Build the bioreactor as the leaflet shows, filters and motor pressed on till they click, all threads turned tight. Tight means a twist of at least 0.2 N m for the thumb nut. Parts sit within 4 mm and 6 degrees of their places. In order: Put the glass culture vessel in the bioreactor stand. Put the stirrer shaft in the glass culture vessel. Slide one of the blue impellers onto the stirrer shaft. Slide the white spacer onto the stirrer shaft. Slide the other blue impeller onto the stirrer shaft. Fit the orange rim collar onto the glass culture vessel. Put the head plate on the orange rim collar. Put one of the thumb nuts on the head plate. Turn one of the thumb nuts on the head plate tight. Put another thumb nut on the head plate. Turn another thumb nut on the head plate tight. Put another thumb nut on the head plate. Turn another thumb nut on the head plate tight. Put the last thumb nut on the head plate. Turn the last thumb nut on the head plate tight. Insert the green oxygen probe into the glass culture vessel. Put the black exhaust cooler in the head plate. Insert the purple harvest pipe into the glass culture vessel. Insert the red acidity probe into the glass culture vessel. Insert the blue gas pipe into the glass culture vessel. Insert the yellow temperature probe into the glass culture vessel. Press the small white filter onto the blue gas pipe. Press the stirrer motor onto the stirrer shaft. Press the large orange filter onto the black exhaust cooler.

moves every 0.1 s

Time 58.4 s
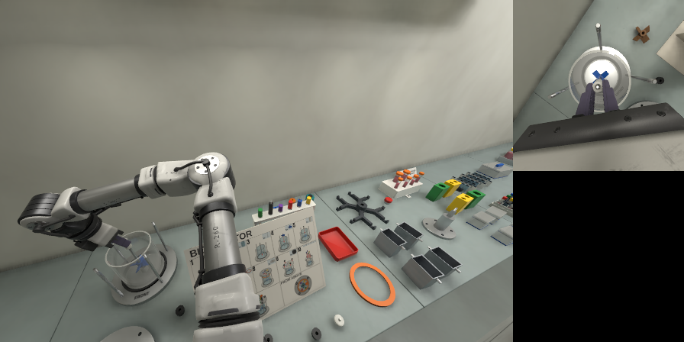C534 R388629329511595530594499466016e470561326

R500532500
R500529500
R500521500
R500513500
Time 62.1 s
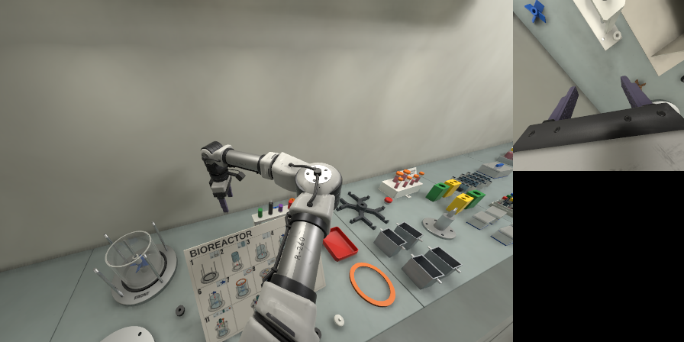C534 R469628377512599498488499401079e528563319

R553509534501526503500e519513493
R553509534501526503500
R554509534502526503500
R554509534503526503500
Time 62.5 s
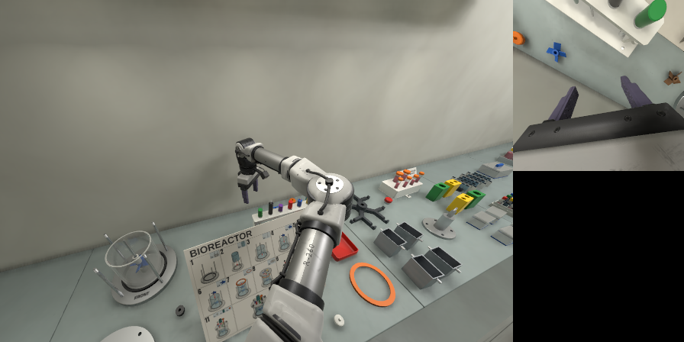C534 R493632391506600496451499413079e535568317

R554509534503526502500
R552509534503526502500
R547513531503524502500
R540517527503520501500
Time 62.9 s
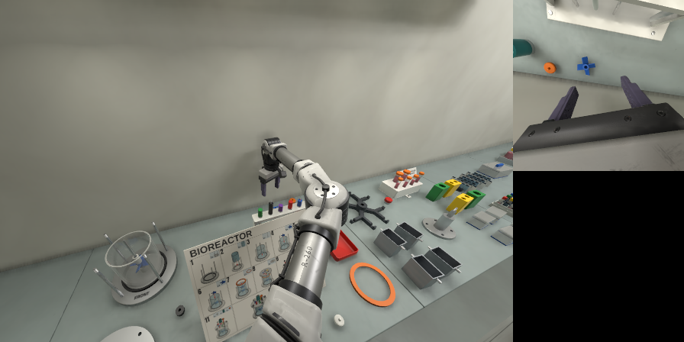C534 R515637405501600498422499437079e535574318

R527526518502513500500
R514532510501507500500
R505527504
R500518502501500500500
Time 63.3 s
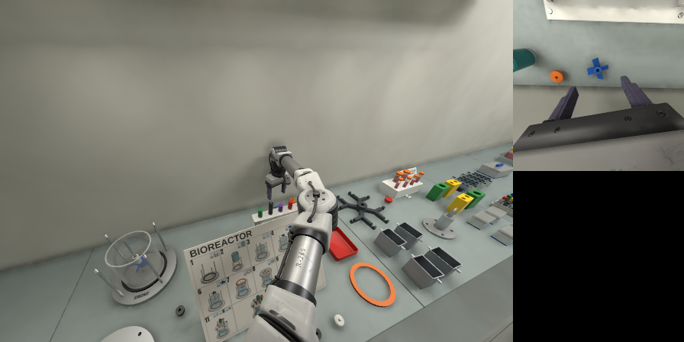C534 R521648409500600499416500445079e532581320

R498509500
R499505500
hold
hold
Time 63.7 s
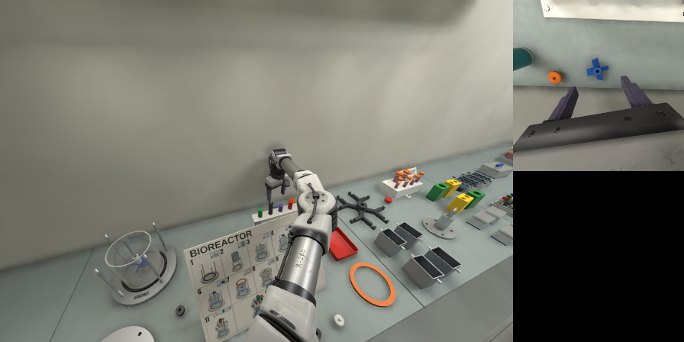C534 R521650409500600500417500445079e532583320

hold
hold
Re497489501
R500501499e495481502
Re494481502
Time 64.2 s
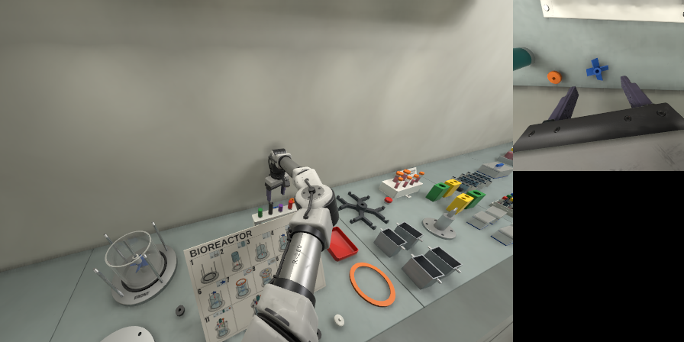C534 R520650409500600500417500445079e531579320

Re494484501
R501500500e492484502
Re489484504
Re488484503
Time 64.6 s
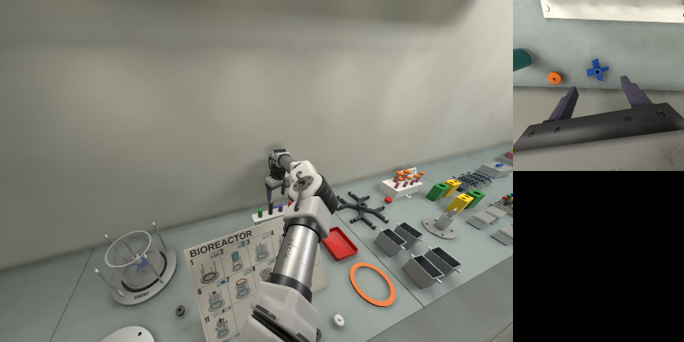C534 R520650409500600500417500445079e527572321

hold
hold
hold
Re497497501
